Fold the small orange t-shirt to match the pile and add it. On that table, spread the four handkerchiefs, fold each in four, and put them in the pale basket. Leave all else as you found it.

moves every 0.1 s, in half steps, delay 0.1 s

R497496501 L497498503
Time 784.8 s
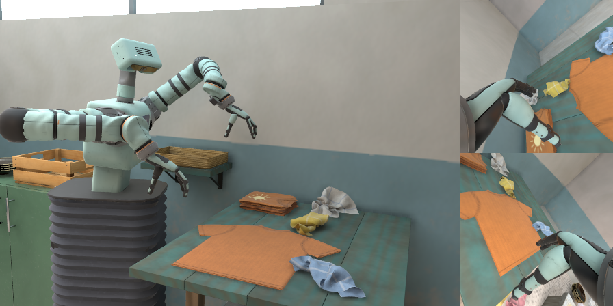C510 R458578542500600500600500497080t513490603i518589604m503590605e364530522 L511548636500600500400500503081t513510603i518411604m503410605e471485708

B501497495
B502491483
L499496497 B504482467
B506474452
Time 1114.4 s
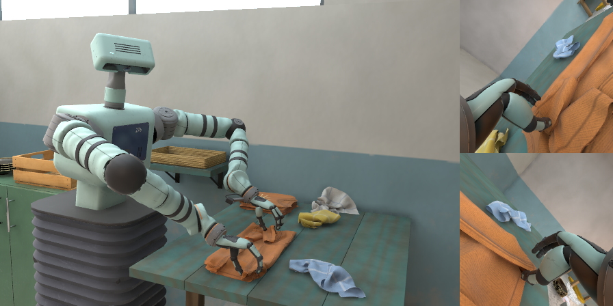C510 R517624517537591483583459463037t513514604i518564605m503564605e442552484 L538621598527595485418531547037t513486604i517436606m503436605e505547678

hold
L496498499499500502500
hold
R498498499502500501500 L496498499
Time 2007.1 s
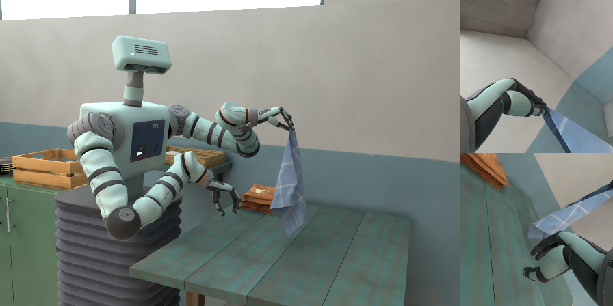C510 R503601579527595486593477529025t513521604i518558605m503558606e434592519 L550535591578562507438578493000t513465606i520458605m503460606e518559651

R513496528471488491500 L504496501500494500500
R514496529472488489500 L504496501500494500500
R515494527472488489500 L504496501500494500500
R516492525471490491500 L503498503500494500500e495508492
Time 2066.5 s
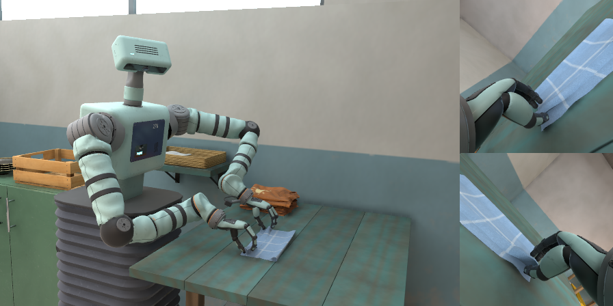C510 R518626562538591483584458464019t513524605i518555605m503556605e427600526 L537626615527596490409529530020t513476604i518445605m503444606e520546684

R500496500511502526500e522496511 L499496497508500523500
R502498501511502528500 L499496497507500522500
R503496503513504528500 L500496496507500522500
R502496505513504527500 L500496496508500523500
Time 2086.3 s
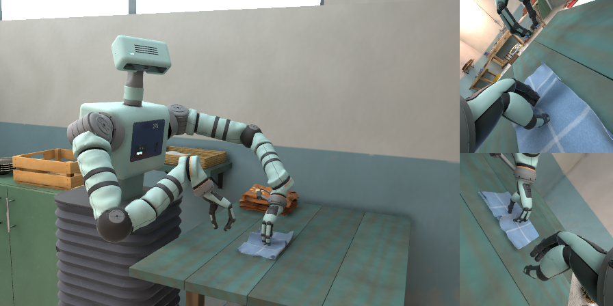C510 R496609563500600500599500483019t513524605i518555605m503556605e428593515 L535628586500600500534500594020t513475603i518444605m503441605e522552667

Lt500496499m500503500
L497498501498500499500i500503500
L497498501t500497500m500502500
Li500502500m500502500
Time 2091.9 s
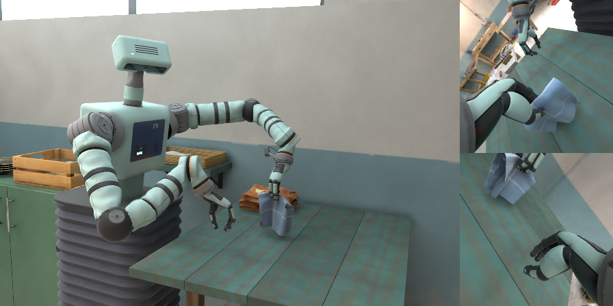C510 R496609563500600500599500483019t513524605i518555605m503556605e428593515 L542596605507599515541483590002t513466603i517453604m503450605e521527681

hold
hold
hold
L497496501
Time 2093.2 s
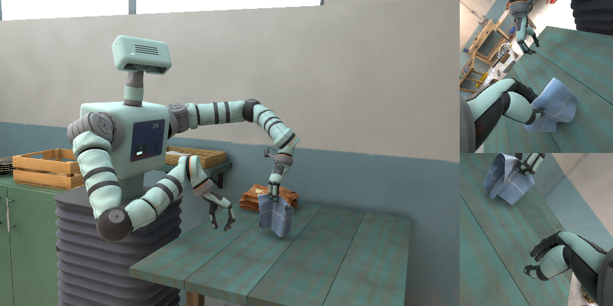C510 R496609563500600500599500483019t513524605i518555605m503556605e427593514 L542598604509598520540478589002t513466603i517453604m503450605e522527678

R495494496 L492518488511500494500
R495494496 L490518487513500494500
R496494494 L489520483511500494500e503498458
R494494493 L488520480510500495500
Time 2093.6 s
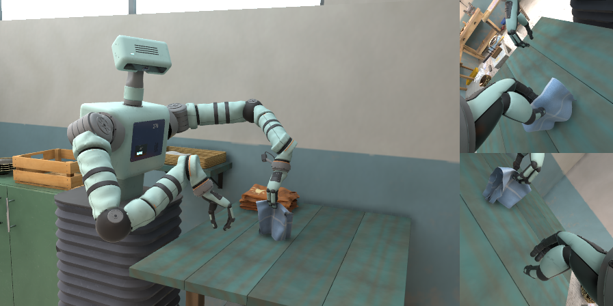C510 R496608562500600500599500483019t513524605i518555605m503556605e427592513 L540603601513595528539469587002t513466603i517453604m503450605e522526671

R493494491 L487518478508500495500
R494494489 L486520475508500495500
R495494492 L486520475508500497500
R494494493 L487518473508500497500
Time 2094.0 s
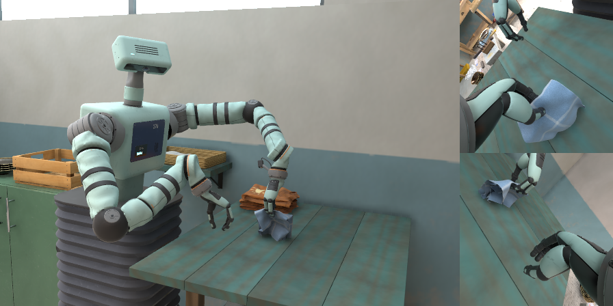C510 R495608559500600500599500483019t513524605i518555605m503556605e425592512 L538608596516592535538462584002t513466603i517453604m503450605e523528662

R495496496 L486520475508500495500
R497496497 L485520477508500495500
L485518477
L487518478503500497500
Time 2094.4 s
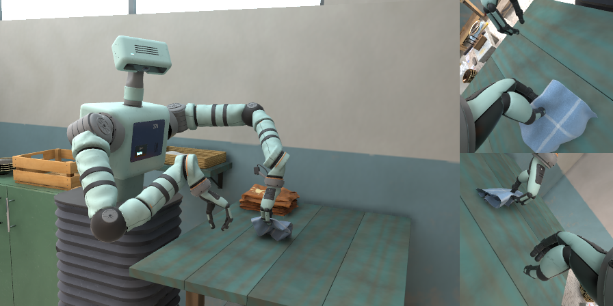C510 R494607558500600500599500483019t513524605i518555605m503556605e425591511 L535613590518590540537456582002t513466603i517453604m503450605e522530653

L489520479503500497500
L489522479503500497500
L488520480503500497500
L488518482503500497500
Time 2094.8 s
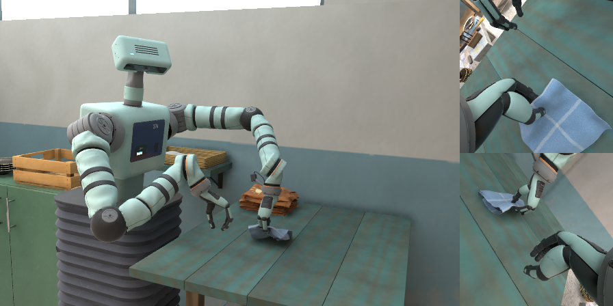C510 R494607558500600500599500483019t513524605i518555605m503556605e425591511 L533619585520588543536452580002t513466603i517453604m503450605e520534646

L489516483503500499500
L491514484503500499500
L491514486
L492512488e492510482
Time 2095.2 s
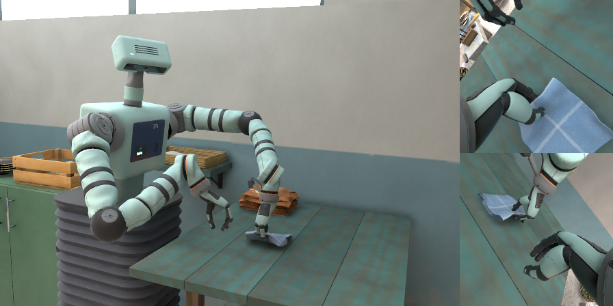C510 R494607558500600500599500483019t513524605i518555605m503556605e425591511 L531623581520587545536450579002t513466603i517453604m503450605e519537641

L495508492
L495504496
L496500499
hold
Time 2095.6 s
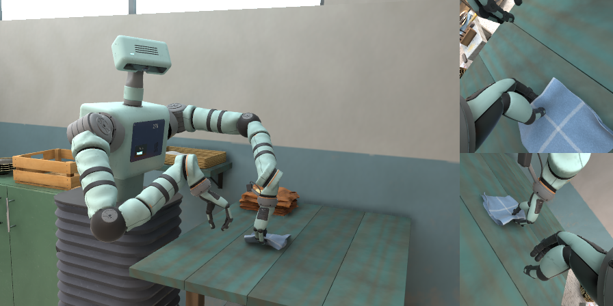C510 R494607558500600500599500483019t513524605i518555605m503556605e425591511 L531624580520587545536450579002t513466603i517453604m503450605e518538639

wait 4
L499496504
hold
hold
hold
R497494497 L500492504497500501500
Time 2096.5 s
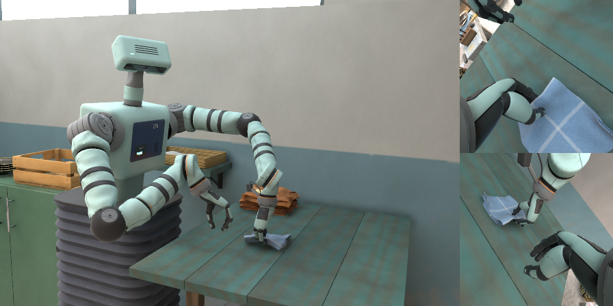C510 R494607558500600500599500483019t513524605i518555605m503556605e425591511 L531624580521587545536451579002t513466603i517453604m503450605e518538639

R497490492 L502484507495500502500
R494486487498498499500 L502476511492500503500
R494484483 L503472514490500505500
R495484481500498500500 L504468517489500506500
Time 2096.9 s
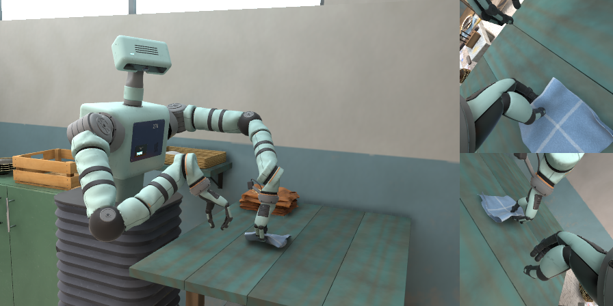C510 R494606556500600499599500484019t513524605i518555605m503556605e423590509 L531621581519589541537455581002t513466603i517453604m503450605e520536645

R496486483 L505468519489500506500
R497488486500496500500 L507468522487500506500
R497488486 L508470524487500506500
R497488486 L510468525487500506500
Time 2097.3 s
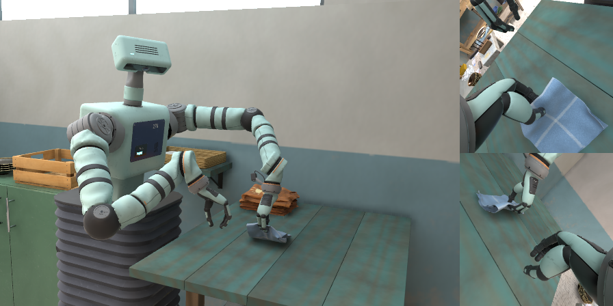C510 R493603552500600500599500486019t513524605i518555605m503556605e421587505 L533614585515594532538465585002t513466603i517453604m503450605e522533655

R499488487500498500500 L509468527489500506500
R499490487 L509466527489500506500
R497490486500498500500 L509464527487500506500e502490546
R499488487500498500500 L508460529487498506500e500486543
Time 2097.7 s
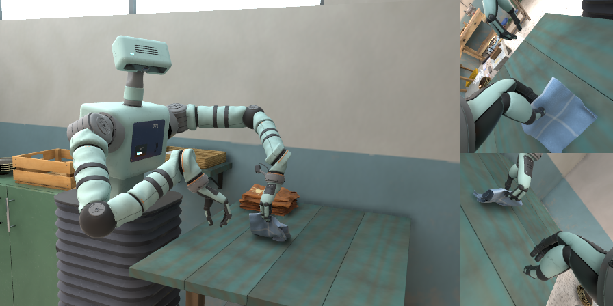C510 R493601548500600500599500488019t513524605i518555605m503556605e419585503 L535608590511597523540475588002t513466603i517453604m503450605e523531666

R499488487 L509456527490496505500
R499486487500498500500 L507450526492496505500
R498486484500496500500 L507446526492494505500
R498486484 L508440524492494503500
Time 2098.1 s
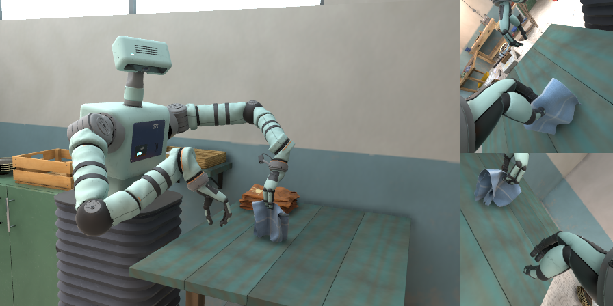C510 R493599545500600500599500489019t513524605i518555605m503556605e418583501 L537598596507599515538484591002t513466603i517453604m503450605e522527676

R499486485500498500500 L506436524492494503500m500501499
R499488487498496499500 L505436521492492505500
R497488490 L504436519492488503500i500503499e489472528
R499488491 L504436517495480502500m500501500e486462525
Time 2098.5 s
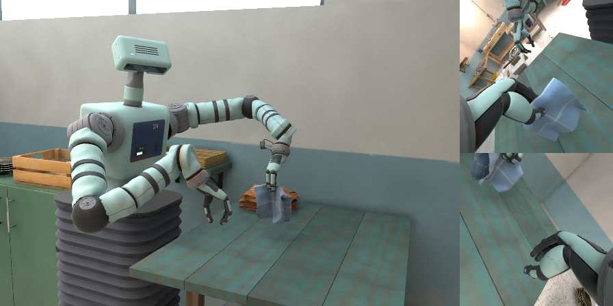C510 R493597542500600500600500492019t513524605i518555605m503556605e417581499 L539584601503600509533491594002t513466603i517453604m503451604e520521684

R499490491 L502436516497472501500
R497490492 L501436513499470502500
R497492492 L501438513499470502500
R498492493 L501436513498468499500
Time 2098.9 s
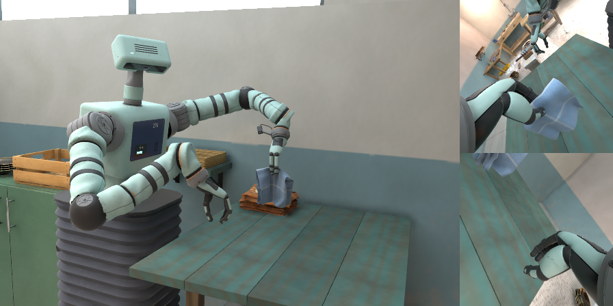C510 R493595539500600499600500492019t513524605i518555605m503556605e416579498 L540570604501600507512493599002t513466603i518453604m503451604e515512690

R498490495 L502434511498468499500
R496490494 L500434511499468502500
R498492495 L498434510499468502500
R497492497 L498434510498470499500
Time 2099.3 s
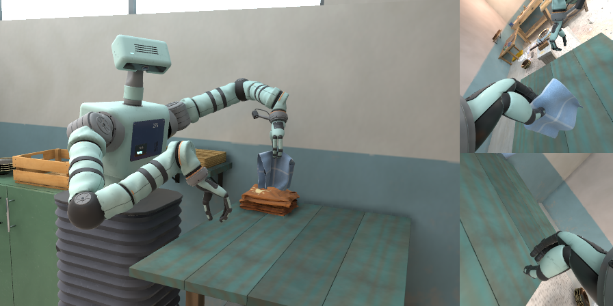C510 R493594538500600500600500492019t513524605i518555605m503556605e415578497 L540556606499600506487494599002t513466603i518453604m503451604e511504694

R497492497 L499436508498470499500e477462504
L500446506500476500500
R498496499 L499460504500484500500
L497476501500490500500
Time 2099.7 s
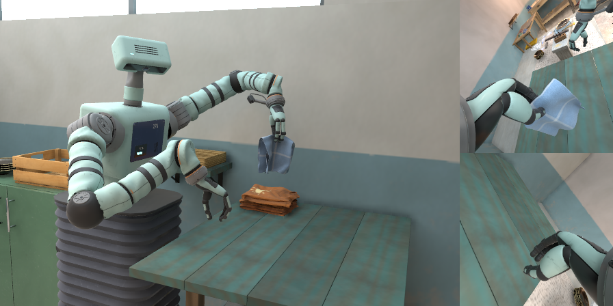C510 R493593537500600500600500492019t513524605i518555605m503556605e415578497 L540544608498600505467495594002t513466603i518453604m503451604e506497696

R499496502
hold
hold
hold
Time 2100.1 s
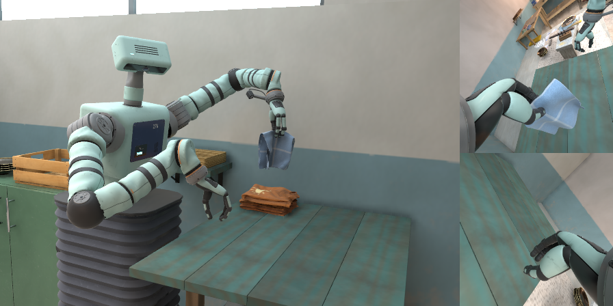C510 R493593537500600499600500492019t513524605i518555605m503556605e416578497 L540543608498600504464495593002t513466603i518453604m503451604e506497696

hold
hold
L498498499
hold
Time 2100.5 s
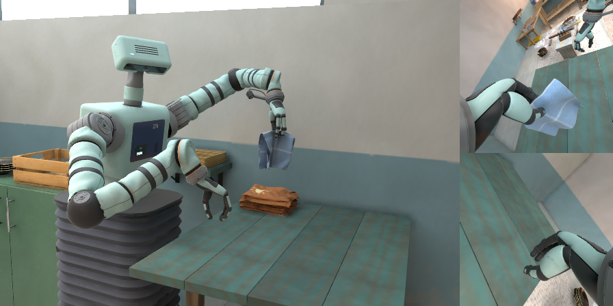C510 R493593537500600499600500492019t513524605i518555605m503556605e416578497 L540543607498600505465495593002t513466603i518453604m503451604e506497695

hold
hold
hold
B499500503
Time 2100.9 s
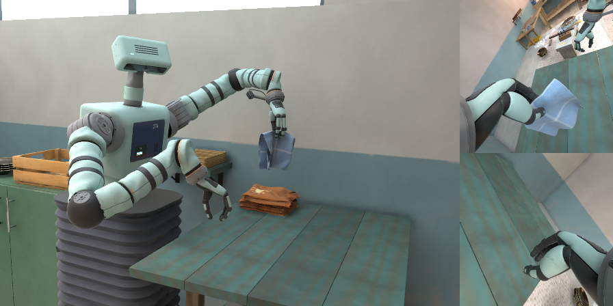C510 R493593537500600499600500492019t513524605i518555605m503556605e416578497 L540543607498600505465495593002t513466603i518453604m503451604e506497695

B498498512
B496496524
B493495535
B491494545
